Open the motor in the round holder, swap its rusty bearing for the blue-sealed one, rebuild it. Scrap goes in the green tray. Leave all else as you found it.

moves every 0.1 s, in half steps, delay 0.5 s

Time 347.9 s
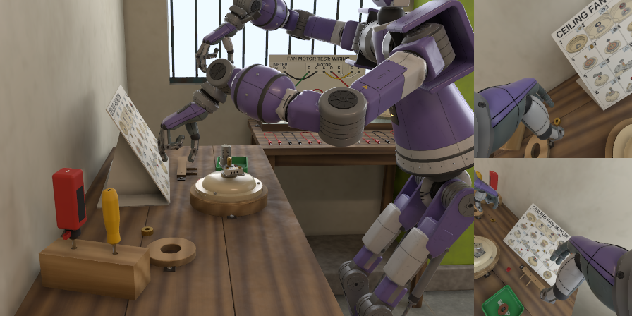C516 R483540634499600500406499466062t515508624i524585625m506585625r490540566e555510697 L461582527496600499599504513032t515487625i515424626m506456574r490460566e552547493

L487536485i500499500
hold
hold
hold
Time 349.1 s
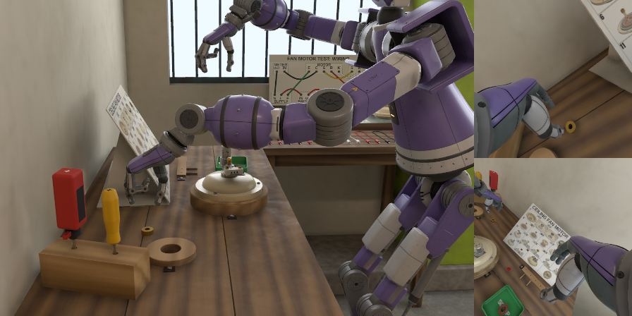C516 R483540634500600500406499466062t515508624i524585625m506585625r490540566e555510697 L447607513495600500600505507027t515482625i515425625m506456574r490460566e548552502

L500520500
hold
Lt500499500
hold
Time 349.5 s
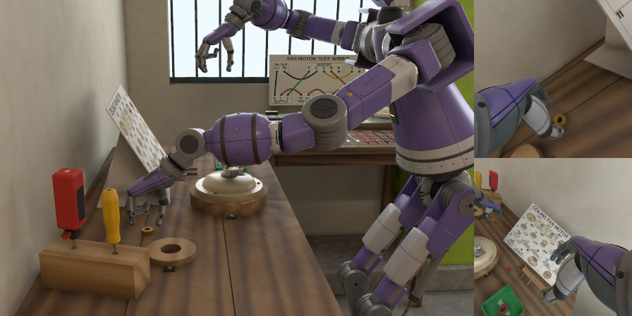C516 R483540634500600500406499466062t515508624i524585625m506585625r490540566e555510697 L447617513495600500600505507027t515482625i515425625m506456574r490460566e547555507

hold
Lt500494500i500505500
hold
Li500505500
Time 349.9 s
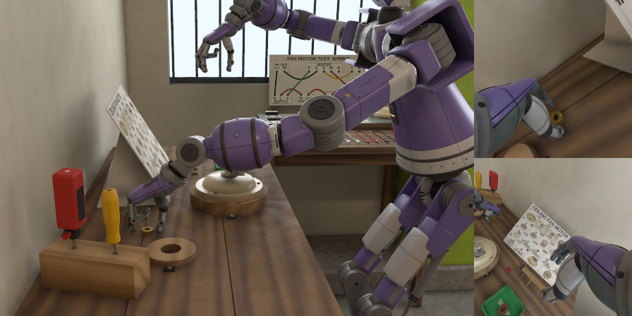C516 R484540634500600500406499466062t515508624i524585625m506585625r490540566e555510697 L447619513495600500600505508027t515483625i515425625m506456574r490460566e546555509

L500506500t500494500i500505500
Lt500494500i500505500
Li500505500
Lt500492499i500505500
Lt500492499i500505500
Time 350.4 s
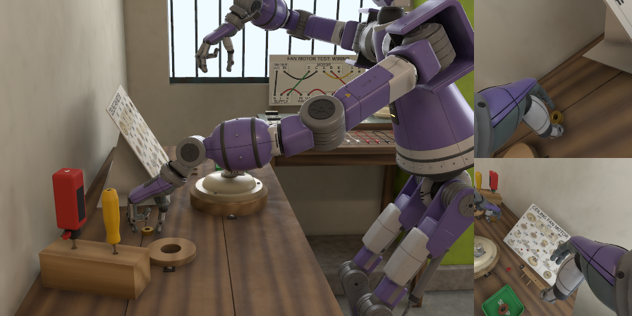C516 R484540634500600500406499466062t515508624i524585625m506585625r490540566e555510697 L447619513495600500600505508022t515480625i515429625m506457574r490460566e546555509

Lt500492499i500505500
Lt500498500i500502500
Lt501493498i501506498
Lt501487497i502511496m500500497r500500497
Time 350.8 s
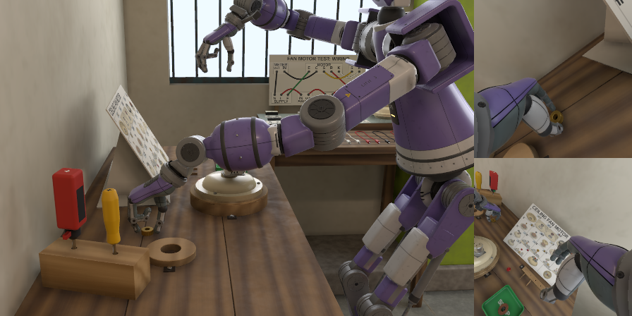C516 R484540634500600500406499466062t515508624i524585625m506585625r490540566e555510697 L447619513495600500600505508017t515477625i515435626m506457574r490460566e546555509

Lt501483495i502514495
Lm500500497r500500497
L500504500m500500497r500500497
L500502500m500500497
Lt502484496m500500497r500500497
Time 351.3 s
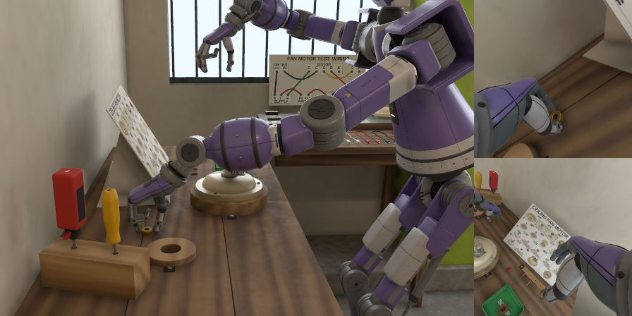C516 R484540634500600500406499466062t515508624i524585625m506585625r490540566e555510697 L447620513495600500600505508013t515475625i516438625m506457574r490460566e546555509

L500498500
L500494500m500500497r500499497
L500488500
L500482500e500488487
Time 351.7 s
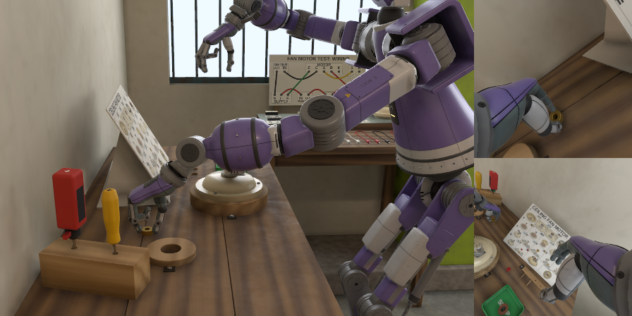C516 R484540634500600500406499466062t515508624i524585625m506585625r490540566e555510697 L447620513495600500600505508012t515474624i515438625m506456570r490460561e546555509

L500474500m500500497r500499498
L498476499
L500488500
Lm500499499r500499499
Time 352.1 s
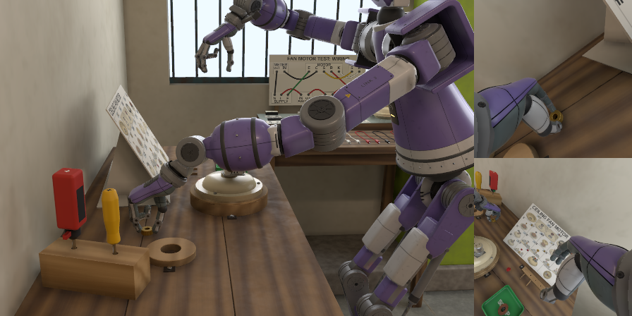C516 R483540634500600500406499466062t515508624i524585625m506585625r490540566e555510697 L447619513495600500600505507012t515474624i515438625m507456567r490459558e547555508

hold
hold
R502518484485502496500t500506500i500495500m500495500 L510470510
R503538467472504494500m500490500 L520436520500498500500
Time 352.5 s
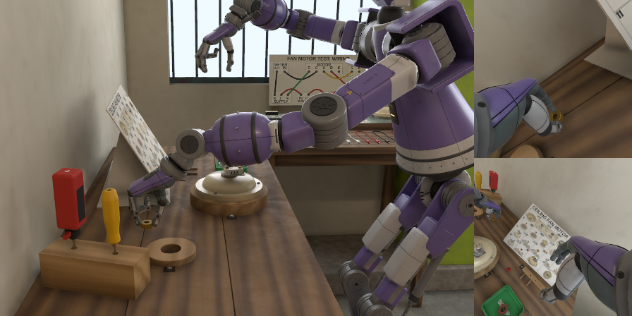C516 R483540634500600500406499466062t515508624i524585625m506585625r490540566e555509697 L447615513495600500600505508012t515474624i515438625m507456563r490458556e547553506

R506548459465504490500i500495500m500495500 L529410528
R505548458465504490500t500504500i500495500m500495500 L533404533501496498500
R505550458465506490500t500504500i500495500m500497500 L538402539501496498500
R505552458463506492500t500504500m500497500 L545410547501496498500
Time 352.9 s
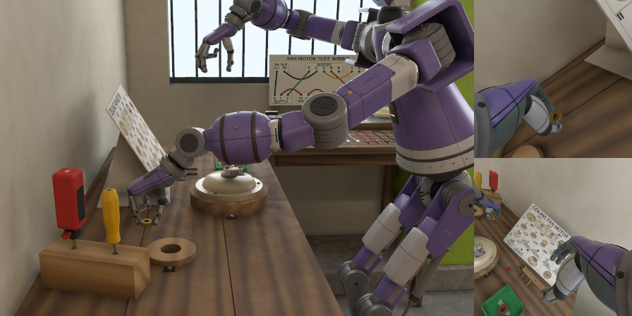C516 R483541633500600496406499467061t515509624i524585625m506585625r490540566e556510697 L448613514495600500600505508012t515474624i515438625m507455563r490457555e548553504

R505552458462506491500t500505500m500498500r500500499 L559436558500494497500
R506550459462504491500t501515498i500493499m500493498r500500497 L570464569500492497500e511502486
R506552456463504489500t500502500i500498500m500499500r500500499 L579486578501492498500e510510493
R505550458465506490500t500497500i500501500m500501500r500500501 L579496578500492500500
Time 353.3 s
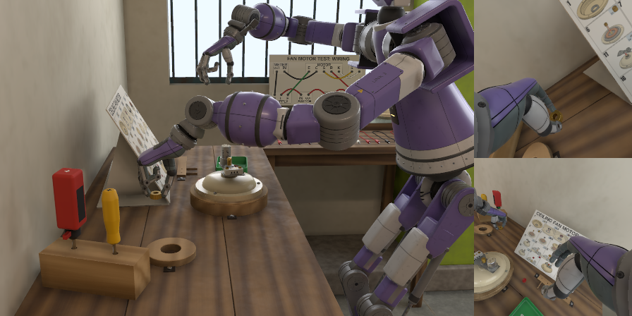C516 R485553622507595469404498471045t515516624i524577625m506576625r490540566e556516698 L455592521494600499599506510012t515474624i515438625m507455563r490457555e552550495

R506550456463506492500m500504501 L579500581501492498500
R505552458463506492500 L581500582500492497500
R505552458463504492500 L579490581500490497500
R506554456465504490500 L577484580500490497500
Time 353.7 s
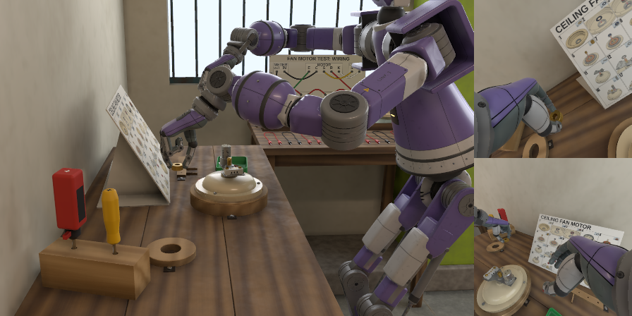C516 R486562613512584447403497474031t516526623i524572625m506571624r490540564e557523699 L468585534494600499599506515012t515474624i515438625m507455563r490457555e554550492

R507554455465506490500 L566478568500492500500e480508535
R505552454463506492500 L552478553
R506552456466504492500 L530484530501498498500
R505546464470504492500 L511494511500498497500
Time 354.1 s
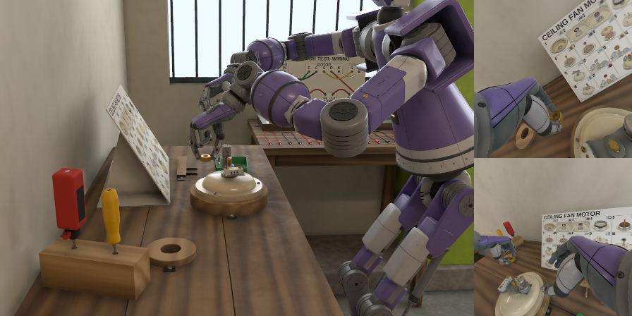C516 R487571603515567427402498478042t515518624i524576625m506575625r490540566e556531697 L484584550494600499598506521012t515474624i515438625m507455563r490457555e554555496

R503530477479504494500
hold
hold
hold
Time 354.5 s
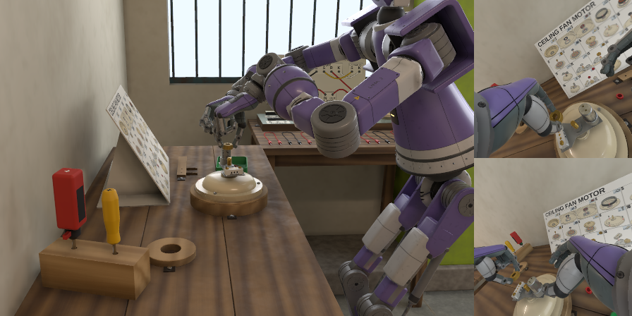C516 R489582593516543411402500482042t515518624i524576625m506575625r490540566e556545692 L495580561494600499597506525012t515474624i515438625m507455563r490457555e551557501

hold
hold
hold
R503508482 L500522513
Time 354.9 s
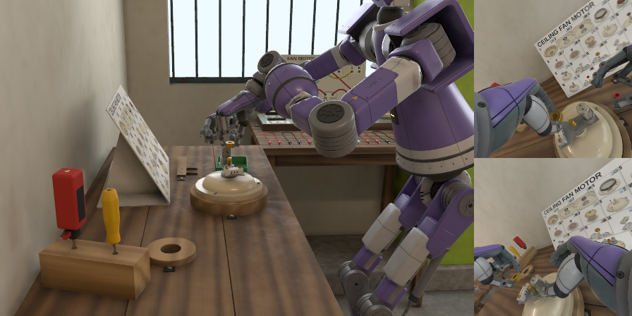C516 R489585590515537409401500483042t515518624i524576625m506575625r490540566e558553689 L495580561495600498597505525012t515474624i515438625m507455563r490457555e551557502

R507516465e489514481 L500540526
R507520455500498500500e487520475 L500544523
R507518455e485518473 L499532514
R507518458 L499520504
R508516460 L499510502
R503510477 L500506500
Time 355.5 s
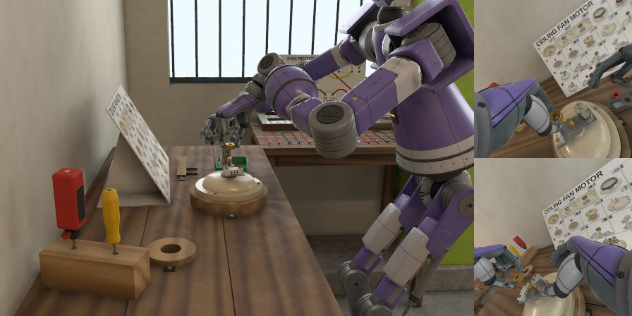C516 R490587586516537409401500483042t515518624i524576625m506575625r490540566e557554687 L495585564495600498597505525012t515474624i515438625m507455563r490457555e551559504

R502504491 L502506501
L502506501
L500506500
hold
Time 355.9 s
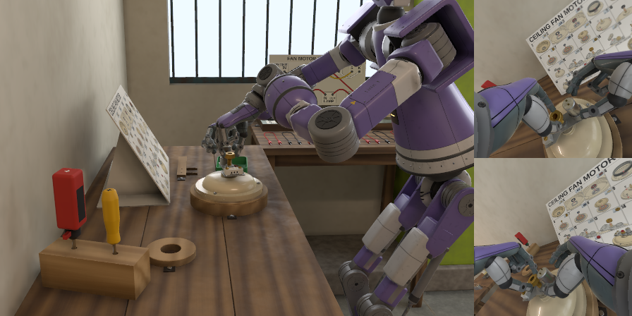C516 R491590577516537409402500482042t515518624i524576625m506575625r490540566e553556683 L495589565495600498597505525012t515474624i515438625m507455563r490457555e552560505

hold
hold
L502508501
L502514501
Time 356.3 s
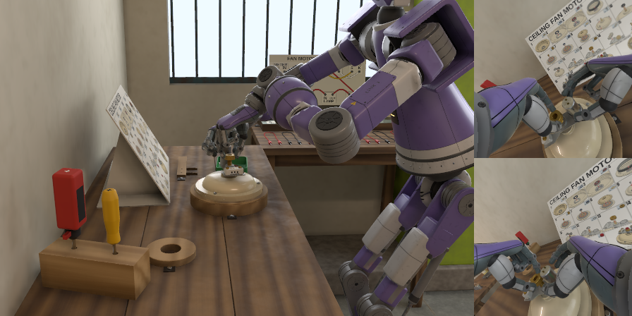C516 R491590577516537409402500483042t515518624i524576625m506575625r490540566e552556682 L495590565495600498597505525012t515473624i515438625m507455563r490457555e552561505

L500512500
hold
hold
hold
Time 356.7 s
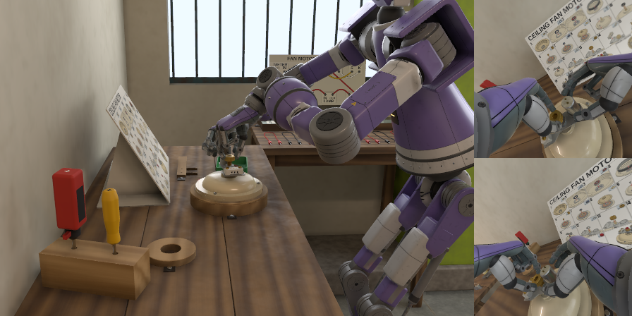C516 R491590577516537409402500483042t515518624i524576625m506575625r490540566e552556682 L495590565495600498597505525012t515473624i515438625m507455563r490457555e553561505

Rt500505500i500496500m500496500 Lt500493498i501507498
Lt500499500i500501500
Ri500496500m500496500 Lt500501500i500499500
Rt500503500i500496500m500496500 Lt500502500i500499500
Rt499503500i500496500m500496500 Lt500502500i500498500
Ri500496500m500496500 Lt500503500i500498500
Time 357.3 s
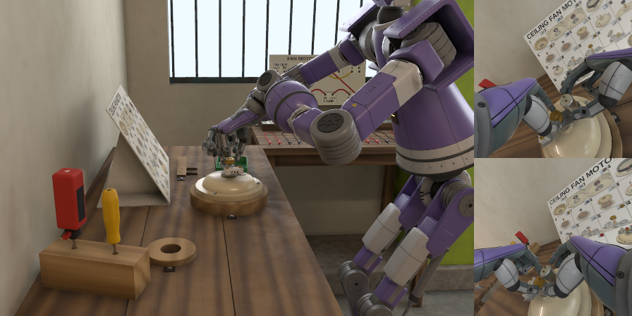C516 R491590577516537409402500483041t515519624i524575625m506575625r490540566e552556682 L495592565495600498597505525012t515473624i515437625m507455563r490457555e553562505

Rt500503500i500496500m500496500 Lt500505500i500491500m500501504r500501504
Rt500503500i500496500m500496500 Lt501504500i500493500m500501506r500503506
Rt500503500i500496500m500496500 Lm500500507r500503507
Rt500500501i500496500m500496500 Lm500500506r500501506
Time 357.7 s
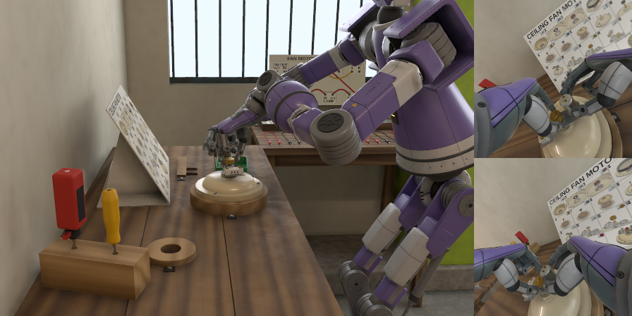C516 R491590577516537409402500483032t516523624i524570625m506570625r490540566e552556682 L495592565495600498597505525015t514475624i515435625m507455563r490457555e553562505

Rt500498500i500501500m500498500 Lm499500505r500500505
Rt500505499i500498499m500499499r500500499 Lm499501504
Rt501512497i499497499m500498499r500500497 Lm500500502
Rt501516496i499493498m500496498 Lm500500501
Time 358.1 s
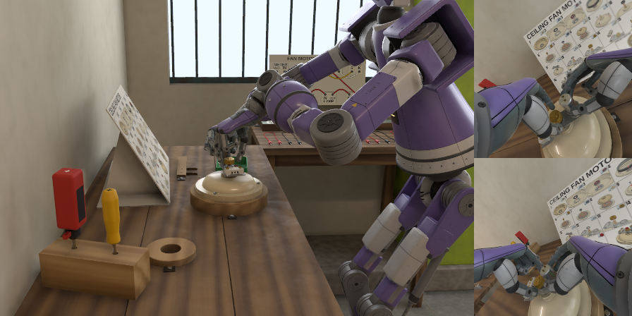C516 R491590577516537409402500483024t515526624i524566625m506565625r490540566e552556682 L495592565495600498597505525023t515479624i515428626m507456567r490459560e553562505

Rm500495498r500500497 L501504498m500500501
Ri499492498m500493498r500500497 L502510497500498500500
L517512491
Rr500500497 L543504477
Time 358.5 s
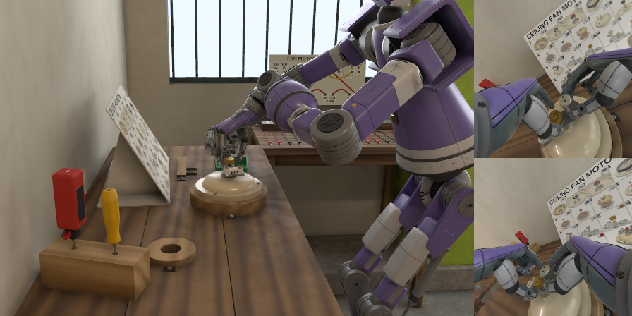C516 R491590577516537409402500483023t515526624i524565625m506563625r490540566e552556682 L495592565495600498597505525023t515480624i515427626m506457573r490460566e553562505

Rr500501497 L542498485
L507498510
Rr500501497 L484500541e475498536
L492500557e472500546
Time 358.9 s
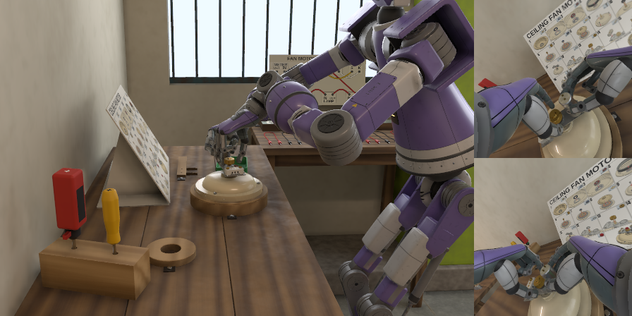C516 R491590577516537409402500483021t515528624i523564625m506563625r490540561e552556682 L496593564495600498596505526023t515480624i515427626m506457574r490460566e554563504

L479500544i502505499e475498539
Rr500501499 L439500511i502509499e477486523
L433498476
L475498460i500501500
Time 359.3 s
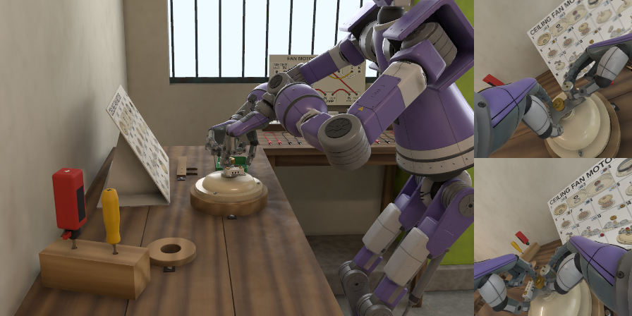C516 R491590577516537409402500483021t515528624i523564625m506563625r490541558e552556682 L499593565495600498596506527025t515480624i514423626m506457574r490460566e555563504

L511500453i500499500
L509500446t496499500i499499500
L521502456t492497500
L560502488t492492499
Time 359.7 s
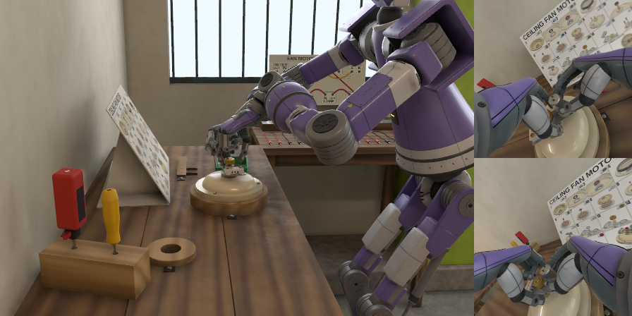C516 R491590577516537409402500483021t515528624i523564625m506563625r490542556e552556682 L490593568495600498596505526023t515480624i516428625m506457574r490460566e550561509

L567500521t498495499e511512499
L522500540t501499500e486504525
L491500548
L490500555
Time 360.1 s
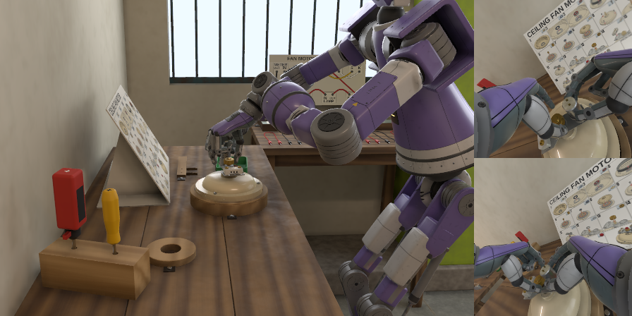C516 R491590577516537409402500483021t515528624i523564625m506563625r490542556e552556682 L493593559495600499596505526026t516483625i515427625m506457574r490460566e555561501

L479500544
L439500511i502508500
L434500477
L479500461i500501500
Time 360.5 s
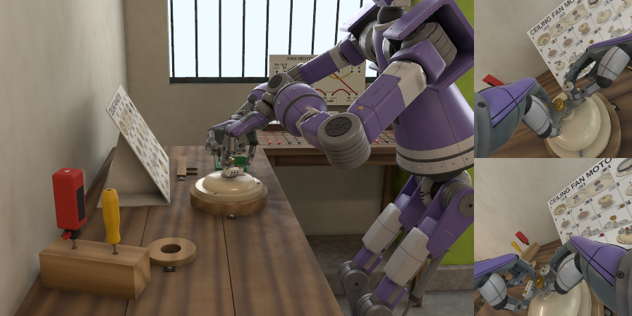C516 R491590577516537409401500483021t515528624i523564625m506563625r490542556e552556682 L500593564494600498596506527023t514479624i514425625m506457574r490460566e555563504

L511500453e520494455
L510500445
L521502456t493497499
L560502488t493493499
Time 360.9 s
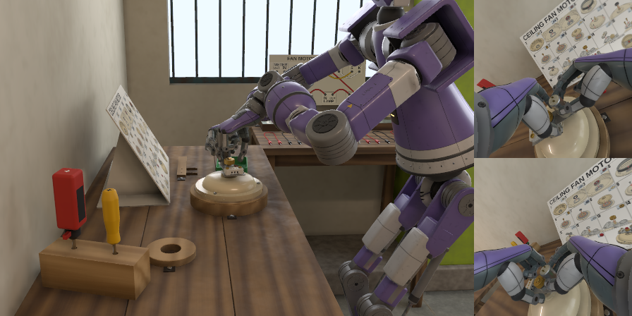C516 R491590577516537409402500483021t515528624i523564625m506563625r490542556e552556682 L490593568495600498596505526023t515479624i515427625m506457574r490460566e551562509

L566502523
L523500538t500499500
L490500545
L491500554t502501500e473500545
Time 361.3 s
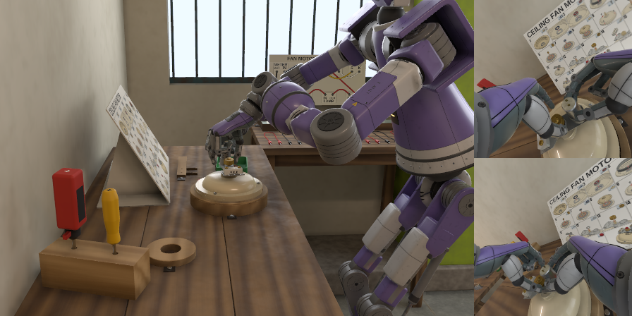C516 R491590577516537409402500483021t515528624i523564625m506563625r490542556e552556682 L492593560495600498596505526028t518485625i515427625m506457574r490460566e555561501

L479500544
L439500511i502508500
L434500477
L477500462i500501500
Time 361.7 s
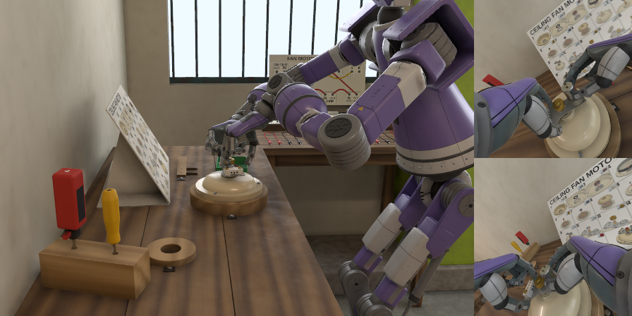C516 R491590577516537409402500483021t515528624i523564625m506562625r490542556e552555682 L499593565495600498596506527025t514479624i513423625m506457574r490460566e555564505

L510500455
Rt502514497m499494497r500501499 L507500445t497499500i500499500
L521500456t493497500e523494457
L561502486t492492499e522504471
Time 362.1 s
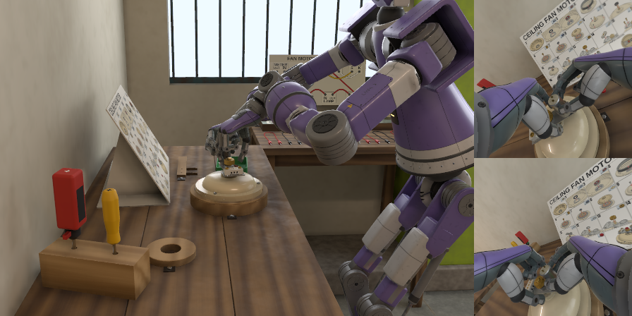C516 R492590577516537409402500483021t515528624i523564625m506563625r490542556e552556682 L491593569495600498596505526023t515480624i515427625m506457574r490460566e551562509

L567502521t497495500
L523502538t500499500
Rt501511497i500494499m500496499 L489500547t502501500
Rt501510498i500495499m500497499 L492500557i500501500
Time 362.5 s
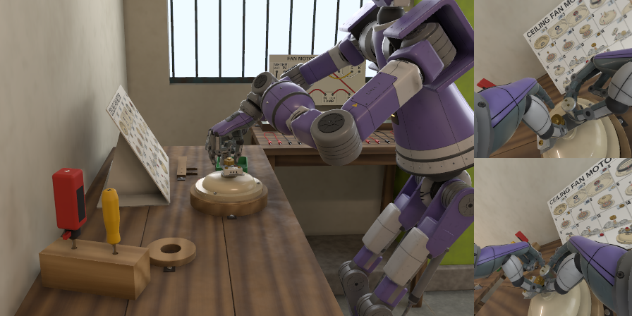C516 R492590577516537409402500483020t515528624i523564625m506562625r490543556e552556682 L492593560495600498596505526029t518486625i515427625m506457574r490460566e555561501

Rt501512497 L479500547
Rt501513497i499493498m500495498 L439500511i501508499
L433500476e486478495
Rt502514497i499491498m500493498 L477500462i500501500
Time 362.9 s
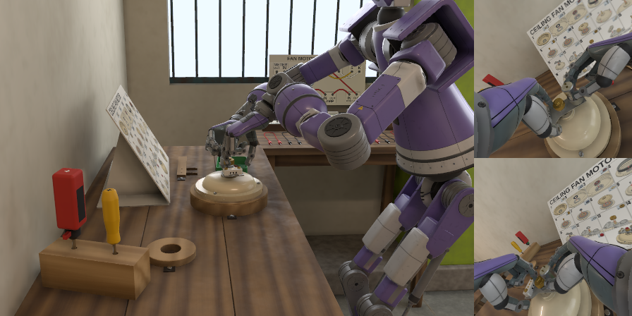C516 R491590577516537409402500483020t515528624i523564625m506562625r490543555e552555682 L499593565495600498596506527025t514479624i514423626m506457574r490460566e555564504

L508500453
Rt501510498i499493498m500496499 L507500445t497499500
Rt501511497 L521502456t493497500
L561502486t492492499
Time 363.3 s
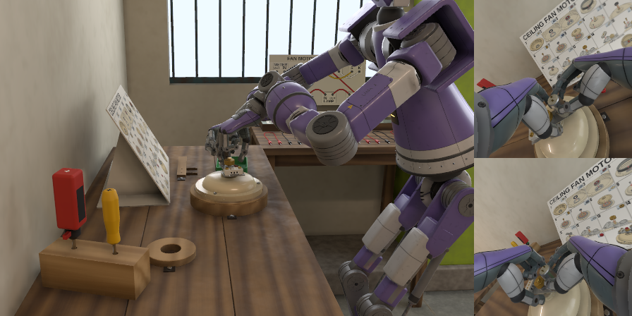C516 R492590577516537409402500483020t515528624i524564626m506562625r490543555e552555682 L491593569495600498596505526023t515480624i515427625m506457574r490460566e551562509

L569502523t497495500
L525500540t500499500e489506524
L489500547t502501500
L490500555
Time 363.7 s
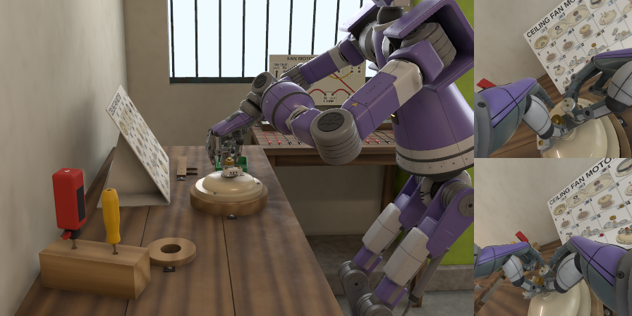C516 R491590577516537409402500483020t516527625i524564626m506562625r490543555e552556682 L492593559495600498596505526027t516483625i515426625m506457574r490460566e555561501

Rt501514496i499493498m500496498 L479502544i502505500
Rt501515496m500495498 L439502511i502508499
Rt501513497m500496498 L434498477
Rt501511497i499494498m500497499 L478498460i500501500
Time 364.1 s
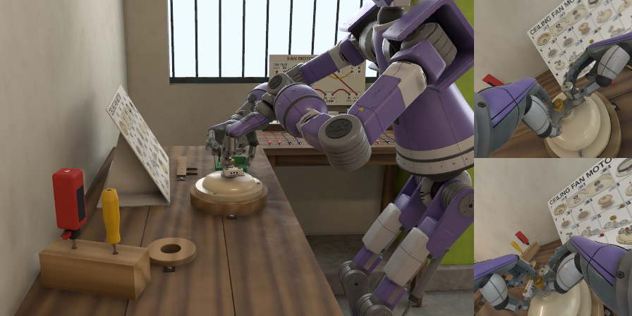C516 R491590578516537409402500483020t515527624i524563626m506561625r490543555e552555682 L499593565495600498596506527025t514479624i513423626m506457574r490460566e555563504

L509500452i499499500e520492455
L509502446t497499500
Rm500496499 L521502456t493497500
L561502486t493492499
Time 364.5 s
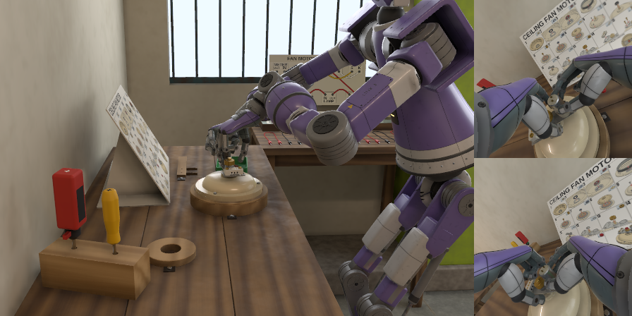C516 R491590577516537409402500483020t515528624i524564626m506562625r490543555e552556682 L491594569495600498596505526023t515480624i515428625m506457574r490460566e551562510

L567502521
L525500540t500499500
L491500548
L492500557i501501500e471502548
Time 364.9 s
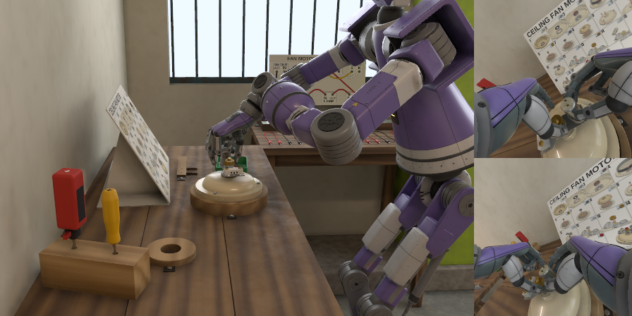C516 R491590577516537409402500483020t515528624i524564625m506562625r490543555e552556682 L493593559495600498596505526026t516483625i515427625m506457574r490460566e555561501

Rt502513497i498492498m499495498 L479502544e473496538
Rt502514497 L437500510i502508500e477484520
Rt501512497 L433498476e487480497
Rt501510498i499493498m500496499 L478500460i500501500
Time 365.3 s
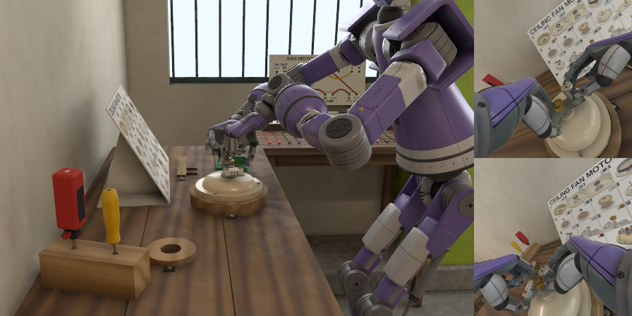C516 R491590578516537409401500483020t515528624i524564625m506562625r490543555e552556682 L500593564495600498596506527023t514479624i514425625m506457574r490460566e555564505

L511500453
Rt501511497m500496498 L510500445
Rt501510497m500497498 L520502455t493498499
L559502485t493493499
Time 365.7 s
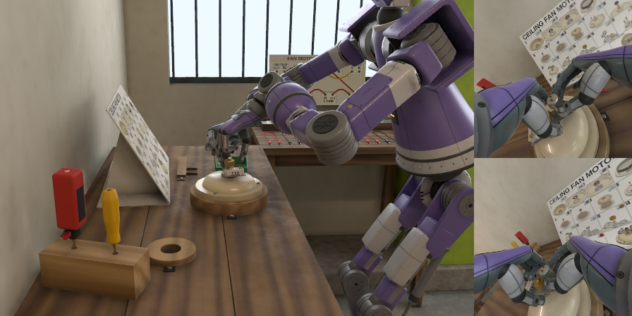C516 R491590577516537409402500483019t515529624i524564626m506562625r490543555e552556682 L491594569495600498596505526023t514479624i515427625m506457574r490460566e551562509

Rt501510498m500497499 L567502521t497495499
Rt501511497m500496499 L522500540t500499500e488506526
Rt501513497i499492498 L488500536
Rt502514496i499491497m500495498 Lt502501500i501501500
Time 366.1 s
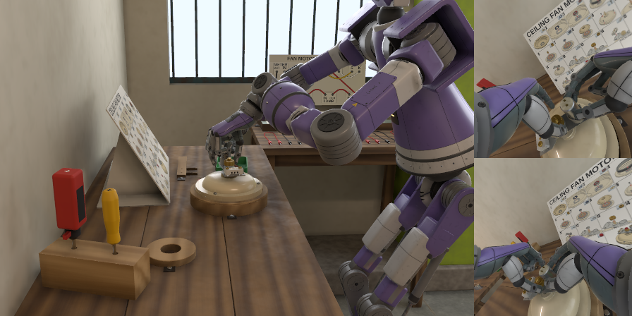C516 R491590577516537409402500483019t515529624i524564625m506561625r490543555e552556682 L493594559495600498596505526026t516483625i515427625m506457574r490460566e555562501

L497500510i501504500
L502500504i501505500
Li501506500
hold
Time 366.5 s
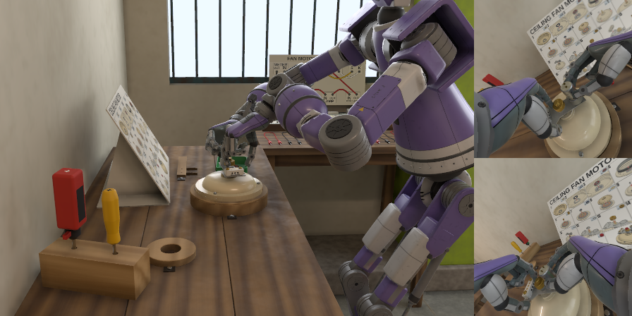C516 R491590578516537409402500483019t515529624i524564625m506562625r490543555e552555682 L499594564495600498596506527024t514479624i514424625m506457574r490460566e555563504

L503502515i502507499
L508502536i502508499
L485502536i502509499
L440500509i501511499
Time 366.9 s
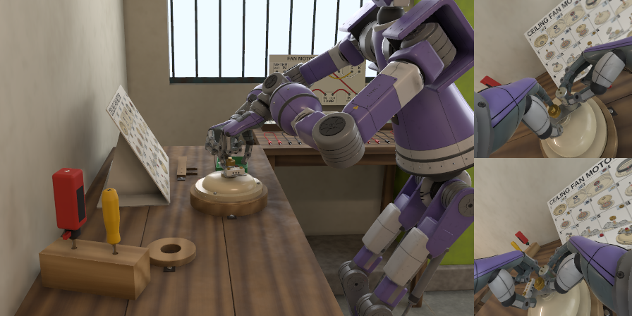C516 R491590577516537409402500483018t515529624i524563625m506562625r490543555e552556682 L498594565495600498596506527025t515480624i514423626m506457574r490460566e555563505

Rt502511497i499492498m500496499 L433498476i500503499
Rt502510498i499493498 L477500462i499498500e505486471
Rt501509498m500497499 L511500456i499496500
L509500446i499496501
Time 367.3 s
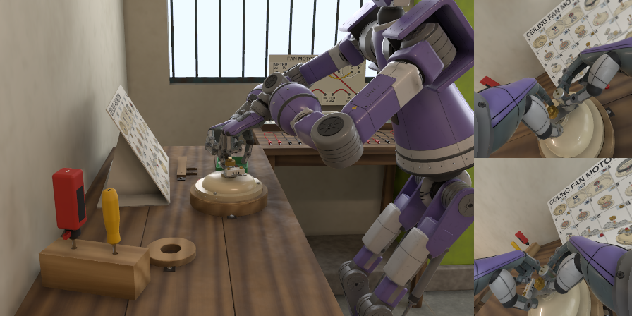C516 R491590577516537409402500482018t515529624i524563625m506561625r490543555e552556682 L499594570495600499596505526025t515480624i516424626m506457574r490460566e553564509

L515500461t492497500
L544500501t492492500
L553502536t495493500
Rt501511497 L529502545t500498500
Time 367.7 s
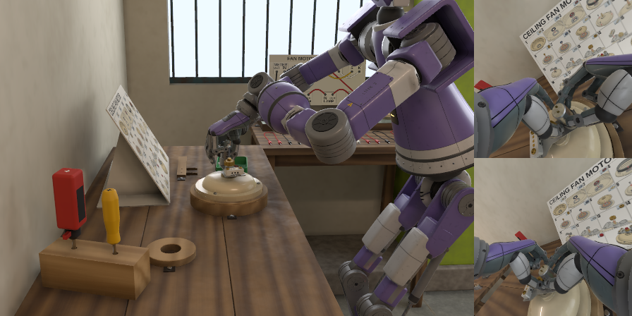C516 R491590577516537409402500483019t516529624i524563625m506561625r490543555e552556682 L491594565495600499596505526024t521482624i516429625m506457574r490460566e553562505

Rt501510498 L505500539t502501500
Rt502511497 L504500544
Rt502512497i498492498m500496499 L490500525i501507499e484496521
Rt502514496i498491497m500495498 L455500486i501508499e488482496
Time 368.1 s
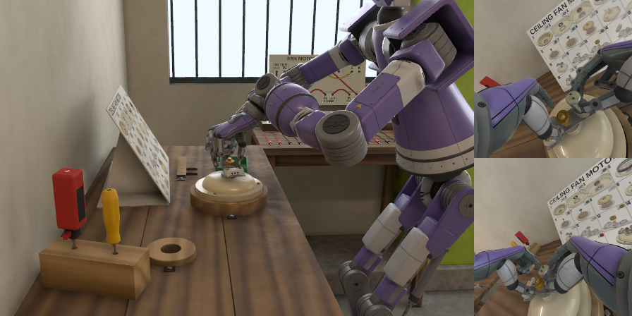C516 R491590577516537409402500483019t515529624i524563625m506561625r490543555e552556682 L497594562495600499596505526023t514480624i515427626m506457574r490460566e556564503

Rt502509498i498493498m500497499 L445500457i500503499
Ri499493498 L471500455i500499500
L497500462
Rt501510498 L496500459t497496499
